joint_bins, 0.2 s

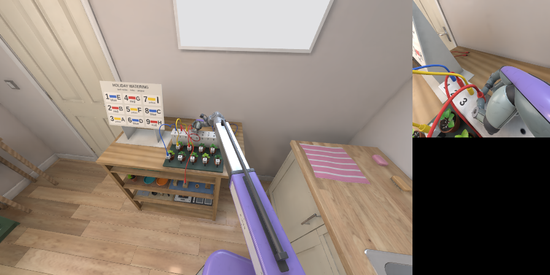R joints -27 88 308 47 -63 -1, 738 543 1038, -49 55 -68, 81 57 -13, 0, tips 18 37 104, 19 58 103, 7 32 69, -8 28 63, -17 31 56. Torso joints 700. Base. Head 18 43. Camera 34 198 1686, 70 23 -68, 31 -95 0

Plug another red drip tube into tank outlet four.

128 128 128 128 128 128 0 128 128 128 128 128 128 128 128 128 128 128 128 128 128 128 128 128 128 128 128 128
